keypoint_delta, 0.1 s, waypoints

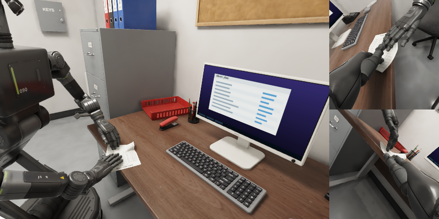R -257 611 622, 15 90 41, 28 -44 85, 30, tips 56 104 75, 26 143 97, 4 154 101, -18 145 98, -40 123 85. L -302 544 779, 1 99 -12, -86 7 51, 0, tips 55 -104 74, 22 -106 124, 10 -107 127, -13 -107 122, -32 -103 103. Camera 1285, 1 39 92, 100 -2 0

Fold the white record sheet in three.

R501505500500495507492510483t499500500i500495505m500494506r500499502l500500500 L501503498492499504499500499i500500500m489501497r500500499l500500500
